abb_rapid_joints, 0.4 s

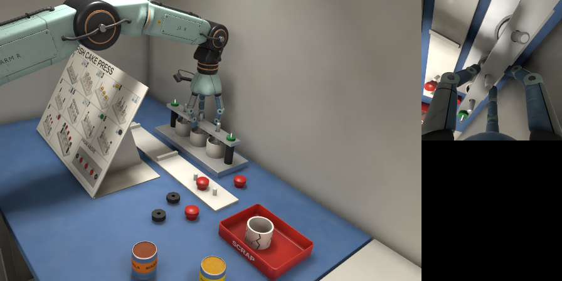R joints -1 60 39 -1 75 1, 679 5 99, -1 -1 -100, 100 0 -1, 49, tips 0 -32 151, 27 19 150, -27 19 151. Torso joints 295. Base. Camera -19 -799 595, 60 65 -47, 76 -64 9
MoveAbsJ [-0.6,60.0,39.0,-0.5,75.3,0.7], vmax, fine, tool0;
g_MoveTo 49.0;
Set_thumb [0.0,-32.5,150.7];
Set_index [26.6,18.7,149.8];
Set_middle [-26.8,18.6,150.6];
Set_torso [294.6];
Set_base [0.0,0.0,0.0];

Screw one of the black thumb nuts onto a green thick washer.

MoveAbsJ [-0.5,59.6,38.6,-0.5,76.1,0.7], vmax, fine, tool0;
g_MoveTo 74.8;
Set_thumb [0.0,-45.0,147.0];
Set_index [38.4,22.8,146.9];
Set_middle [-38.1,22.5,147.1];
Set_base [-0.1,-0.1,0.0];
